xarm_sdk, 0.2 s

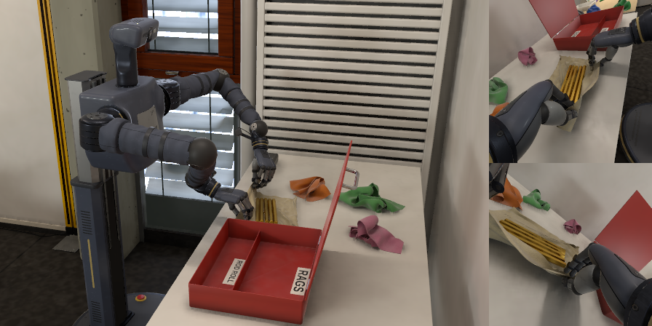R 451 51 824, 42 4 -91, 91 8 42, 6, tips 16 32 124, 21 54 126, 4 53 126, -12 57 122, -28 62 109. L 418 252 856, -20 -28 -94, -77 63 -2, 0, tips 15 -41 125, 21 -52 126, 4 -50 126, -13 -47 121, -27 -49 109. Base. Camera 1031 -1624 1747, -31 87 -38, 94 33 0
right.set_servo_cartesian([451.4, 51.0, 824.1, 155.3, -0.5, 95.0])
right.set_gripper_position(54)
right.move_thumb(15.5, 32.3, 124.4)
right.move_index(20.7, 53.7, 126.1)
right.move_middle(3.7, 53.2, 125.9)
right.move_ring(-12.5, 57.5, 121.7)
right.move_little(-27.9, 61.7, 109.5)
left.set_servo_cartesian([417.9, 252.4, 855.8, -178.6, -20.0, -129.8])
left.set_gripper_position(0)
left.move_thumb(14.8, -40.8, 125.1)
left.move_index(21.3, -51.5, 126.0)
left.move_middle(3.8, -49.6, 125.5)
left.move_ring(-13.0, -46.9, 121.2)
left.move_little(-27.2, -48.8, 109.4)
base.move(0.0, 0.0, 0.0)

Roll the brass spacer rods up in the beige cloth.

right.set_servo_cartesian([451.6, 51.1, 824.2, 155.3, -0.5, 95.0])
right.set_gripper_position(0)
right.move_thumb(15.0, 37.3, 124.4)
right.move_index(20.7, 47.1, 124.9)
right.move_middle(3.7, 47.2, 125.3)
right.move_ring(-12.5, 52.5, 121.7)
right.move_little(-27.9, 55.7, 109.5)
left.set_servo_cartesian([417.9, 252.5, 855.9, -178.6, -20.0, -129.8])
left.move_thumb(16.1, -52.8, 120.9)
left.move_index(20.5, -43.4, 123.1)
left.move_middle(4.1, -46.2, 123.9)
left.move_ring(-13.0, -46.8, 121.1)
left.move_little(-27.1, -49.5, 109.4)
